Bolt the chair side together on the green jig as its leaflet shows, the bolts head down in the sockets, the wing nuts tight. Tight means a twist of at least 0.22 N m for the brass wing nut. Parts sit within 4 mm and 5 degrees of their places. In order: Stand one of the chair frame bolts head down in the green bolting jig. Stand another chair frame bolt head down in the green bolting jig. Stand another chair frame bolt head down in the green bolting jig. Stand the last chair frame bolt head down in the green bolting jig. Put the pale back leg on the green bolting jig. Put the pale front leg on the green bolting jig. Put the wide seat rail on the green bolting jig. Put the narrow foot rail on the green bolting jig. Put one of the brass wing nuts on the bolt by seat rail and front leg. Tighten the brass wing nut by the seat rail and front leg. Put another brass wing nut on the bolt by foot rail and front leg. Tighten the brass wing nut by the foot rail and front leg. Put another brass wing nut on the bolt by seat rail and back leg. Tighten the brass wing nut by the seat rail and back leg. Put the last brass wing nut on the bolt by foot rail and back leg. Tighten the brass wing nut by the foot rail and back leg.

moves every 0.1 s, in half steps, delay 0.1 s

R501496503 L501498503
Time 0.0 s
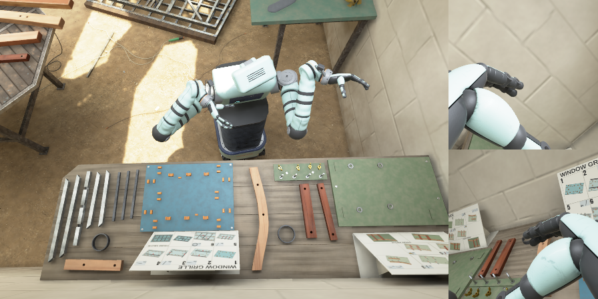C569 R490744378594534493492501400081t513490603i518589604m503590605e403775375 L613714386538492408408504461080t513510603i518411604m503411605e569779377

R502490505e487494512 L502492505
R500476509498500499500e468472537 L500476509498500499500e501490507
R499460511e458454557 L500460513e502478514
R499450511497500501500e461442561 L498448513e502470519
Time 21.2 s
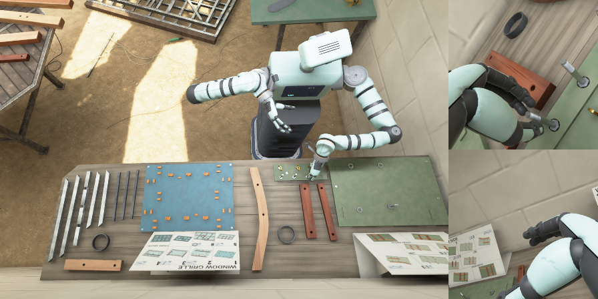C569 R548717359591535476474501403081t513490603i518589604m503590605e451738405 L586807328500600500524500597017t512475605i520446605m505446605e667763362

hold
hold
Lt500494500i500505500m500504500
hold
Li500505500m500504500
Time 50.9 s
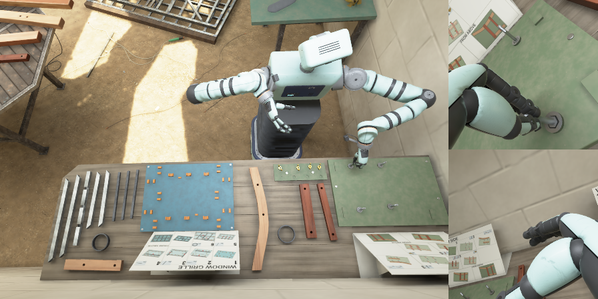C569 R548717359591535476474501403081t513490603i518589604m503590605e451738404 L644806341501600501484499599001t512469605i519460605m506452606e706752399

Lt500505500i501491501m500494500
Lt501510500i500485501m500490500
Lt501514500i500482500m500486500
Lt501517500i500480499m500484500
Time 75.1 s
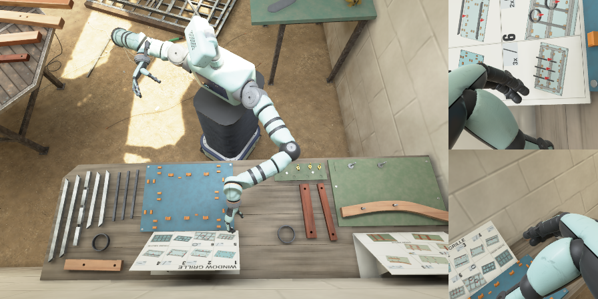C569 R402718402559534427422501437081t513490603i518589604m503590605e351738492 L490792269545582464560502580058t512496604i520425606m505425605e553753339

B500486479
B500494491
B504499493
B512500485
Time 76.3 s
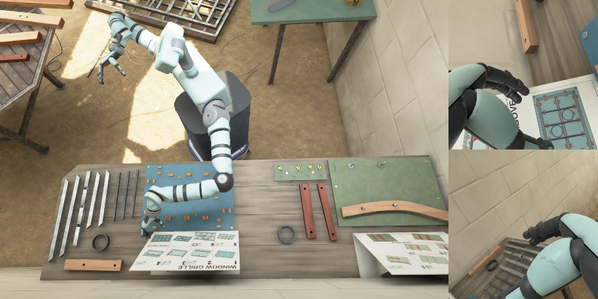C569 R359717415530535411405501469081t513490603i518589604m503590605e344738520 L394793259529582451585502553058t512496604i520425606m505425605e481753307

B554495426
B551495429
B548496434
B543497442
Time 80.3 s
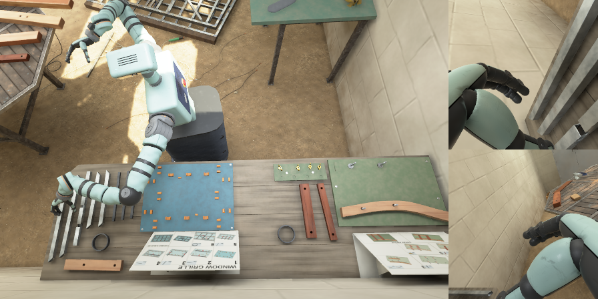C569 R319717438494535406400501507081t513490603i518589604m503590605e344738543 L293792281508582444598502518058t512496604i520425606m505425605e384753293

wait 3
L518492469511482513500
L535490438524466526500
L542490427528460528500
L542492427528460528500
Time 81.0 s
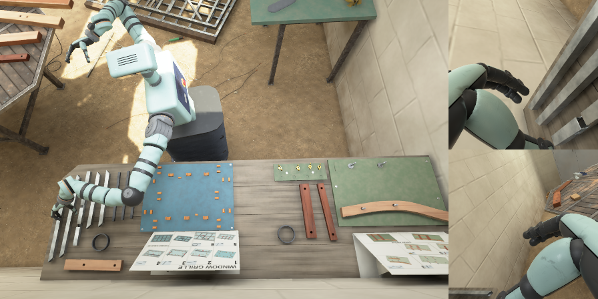C569 R318717439494535406400501506081t513490603i518589604m503590605e344738543 L296792275507588452595509531058t512496604i520425606m505425605e389752292

L540500429528460530500
L540504429528460530500
L542508429528460530500
L542512429526460530500
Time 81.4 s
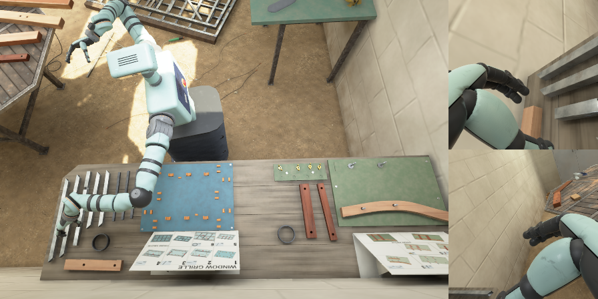C569 R319717438494535406400501506081t513490603i518589604m503590605e344738543 L305793260497596473577519561058t512496604i520425606m505425605e399748291

L541514431526460530500
L541516431526460530500
L541518431526460530500
L541522431526462530500
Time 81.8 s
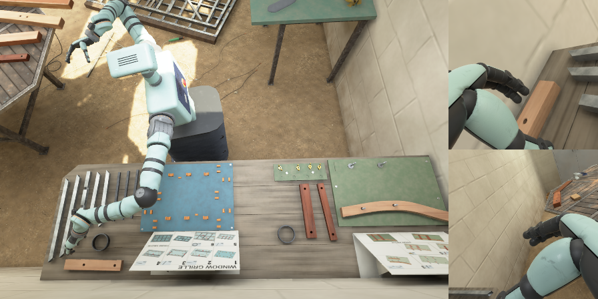C569 R319717438494535406400501506081t513490603i518589604m503590605e344738543 L313797244479597490549519585058t512496604i520425606m505425605e404746290

L541528431524462530500
L541534433522460530500
L539532443520464528500
L532528452518470523500
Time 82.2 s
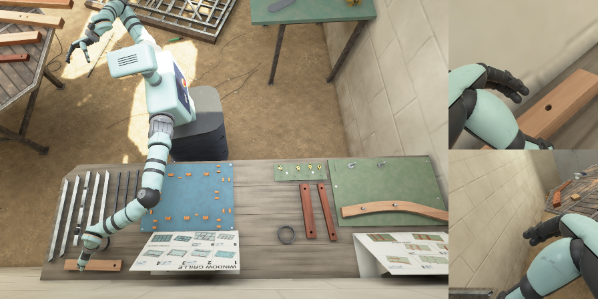C569 R319717438494535406400501506081t513490603i518589604m503590605e344738543 L322803229458591499518509598058t512496604i520425606m505425605e406748290

L523520466513478517500
L516510479507486511500
L509504491
L504498498500498502500
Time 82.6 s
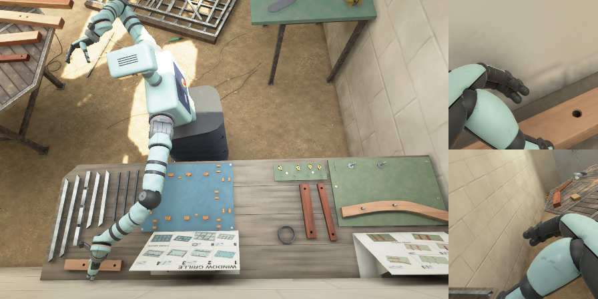C569 R319717438494535406400501506081t513490603i518589604m503590605e344738543 L327808221446584500500500600058t512496604i520425606m505425605e406752290

hold
hold
L500496504
hold
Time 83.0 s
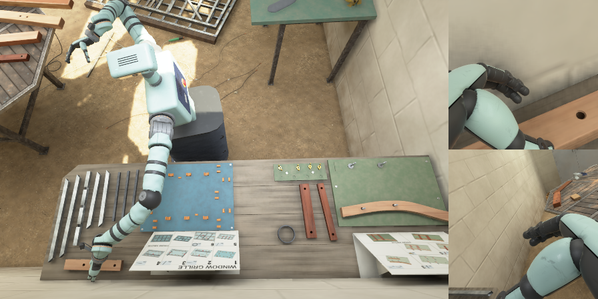C569 R319717438494535406400501507081t513490603i518589604m503590605e344738543 L327809220445584500499500600058t512496604i520425606m505425605e406753290

L493502508500502500500
L479516514500504500500
L477526514498504500500
L489532507
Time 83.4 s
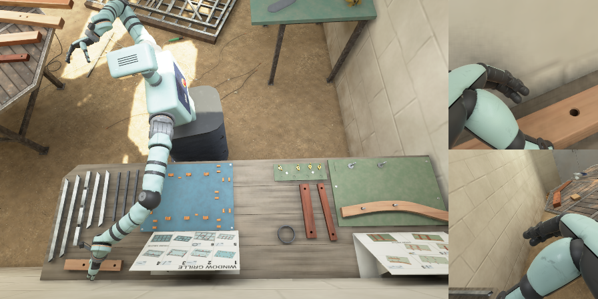C569 R319717438494535406400501507081t513490603i518589604m503590605e344738543 L324811221446584501500499600058t512496604i520425606m505425605e405755290

L500528502e488516501
L502518502
L502508502
hold
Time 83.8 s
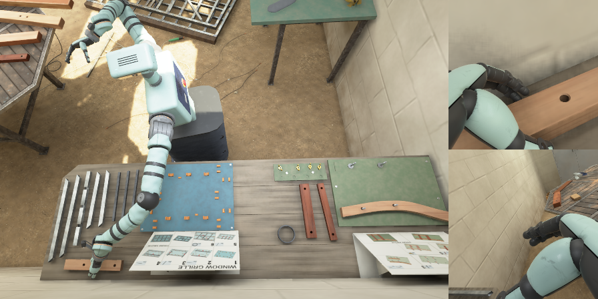C569 R319717438494535406400501507081t513490603i518589604m503590605e344738543 L323817222446584500501500600058t512496604i520425606m505425605e402758290

hold
L502496502
hold
Lt500493501i500504500m500505500
hold
Lt500494500m500505500
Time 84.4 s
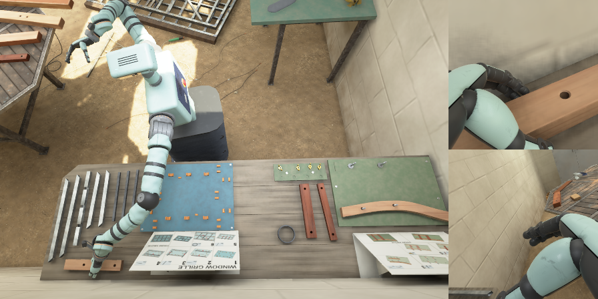C569 R319717438494535406400501507081t513490603i518589604m503590605e344738543 L323818222446584500501500600056t512495604i520426606m505426605e402759290

Lt500497500i500504500m500505500
Lt500497500i500504500m500505500
Lt500502500i500504500m500505500
Li500505500m500505500
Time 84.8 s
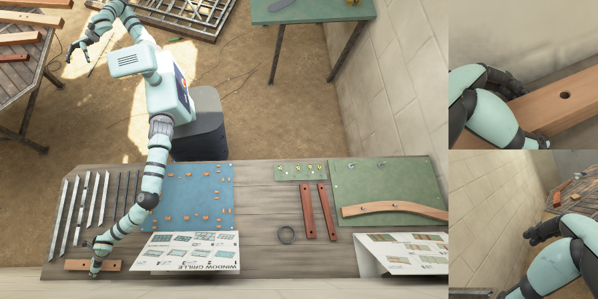C569 R319717438494535406400501507081t513490603i518589604m503590605e344738543 L323818222446584500501500600045t512490605i520431606m505433606e402759290

Li500505500m500501500
Li500505500
L502496504i500506500
Lt501493499i500504499m500505498
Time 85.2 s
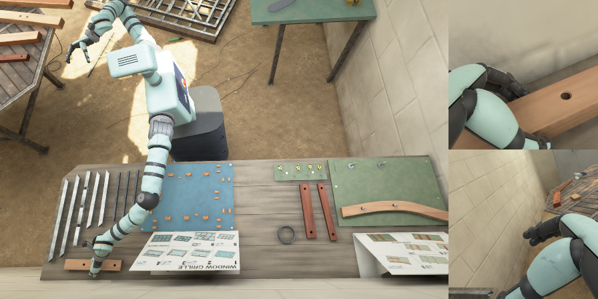C569 R319717438494535406400501506081t513490603i518589604m503590605e344738543 L323818222446584500501500600044t512492605i520436606m505435606e402759290

Lt501484499i499507499m500508498
Lt502478497i499509498m500511497
Li499510498
Lt502478496i499512497m499511497
hold
Lt501478496
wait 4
L502494502
hold
hold
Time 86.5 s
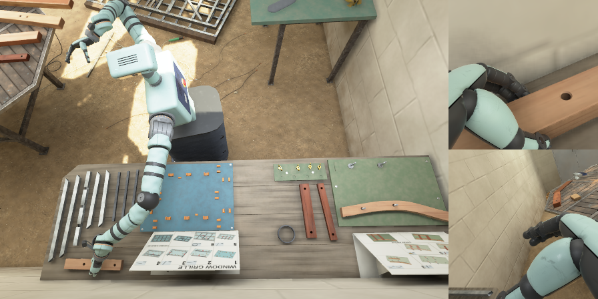C569 R319717438494535406400501507081t513490603i518589604m503590605e344738543 L323818222446584501501500600039t512490605i520438605m505438605e402759290

L502478502
L502460504
L501440512500502500500
L500426524500506500500
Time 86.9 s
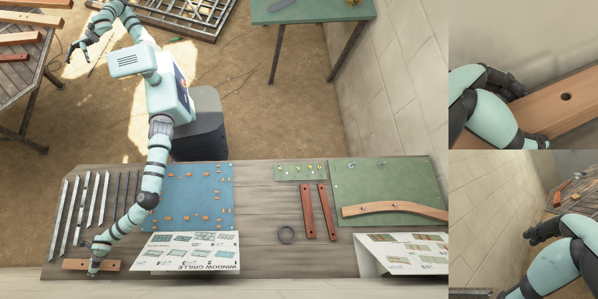C569 R319717438494535406400501507081t513490603i518589604m503590605e344738543 L323813222446584501501500600039t512490605i520438605m505438605e403757290

L495430560500522500500
L489442595500536500500
L485452613502542500500
L485458619502544500500
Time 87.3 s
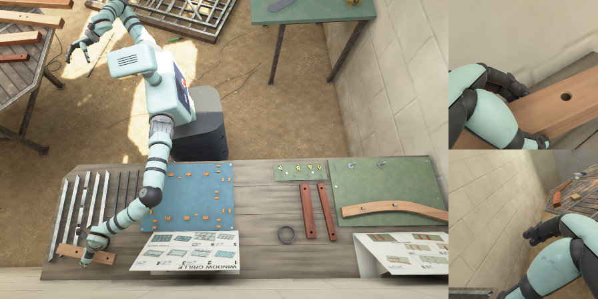C569 R319717438494535406400501506081t513490603i518589604m503590605e344738543 L320800237447584510520501598039t511490605i520438605m505438605e410744291

L485464619502546500500
L485468621502546500500
L483472623502546500500
L482476625502546500500
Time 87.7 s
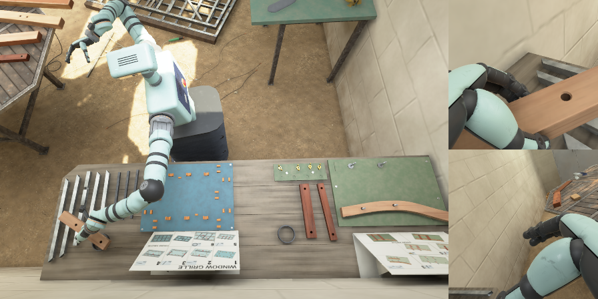C569 R319717438494535406400501507081t513490603i518589604m503590605e344738543 L316794264453584527551500586039t511490605i520438605m505438605e414732294

L482478625502544500500
L482478625500544502500
L482482625500546502500
L480486625502546500500
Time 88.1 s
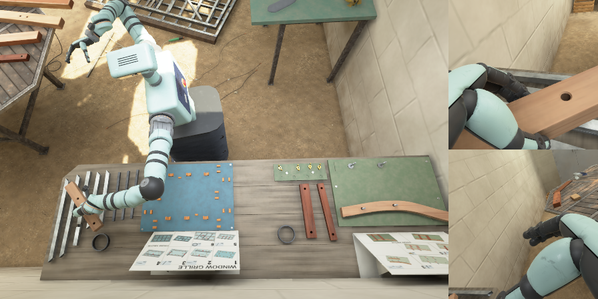C569 R319717438494535406400501507081t513490603i518589604m503590605e344738543 L312790291465584540576501565039t511490605i520438605m505438605e415729295

L480490625502546500500
L480494625502546500500
L480498625502546500500t503478496
L483498617502544502500e449560488
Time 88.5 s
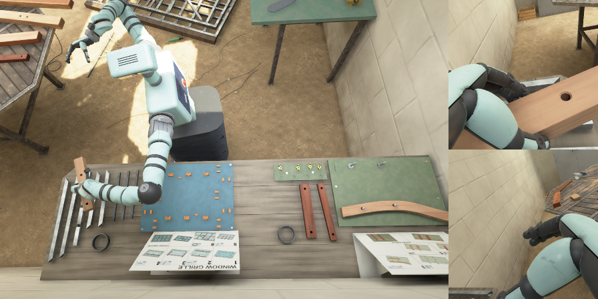C569 R319717438494535406400501507081t513490603i518589604m503590605e344738543 L307789318481584550594500535039t511490605i520438605m505438605e411737292

L490496573502528502500e462536495
L498496528
hold
hold
